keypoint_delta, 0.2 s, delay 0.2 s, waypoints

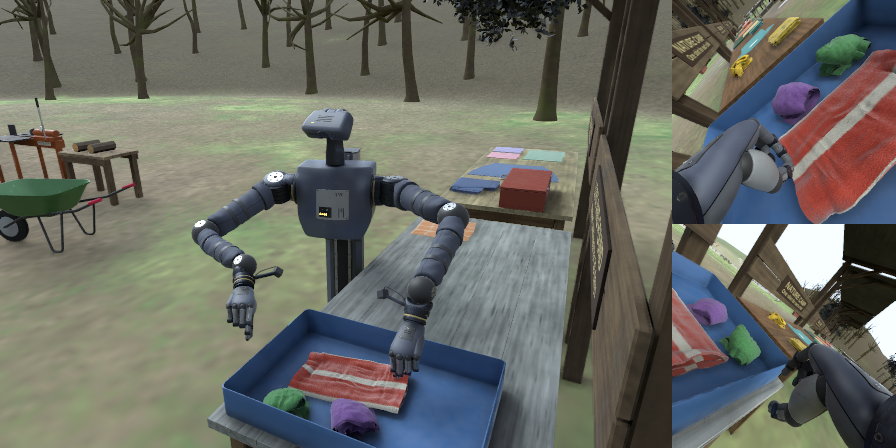R -256 699 1048, 5 88 -46, 10 -47 -88, 26, tips 15 18 125, 15 75 125, 6 43 74, -10 41 66, -22 39 60. L 146 752 935, -1 100 -1, 47 2 88, 0, tips 16 -40 122, 17 -51 122, 6 -44 72, -10 -40 64, -21 -40 58. Base. Camera 1616, -1 34 94, 100 2 0

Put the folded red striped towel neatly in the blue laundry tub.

R500500500500501504501497496t500499500i500500500m500500500r500500500l501500498 L497509502503501504497500494t499508503i498490503m500500502r500500502l500500502 B500500500
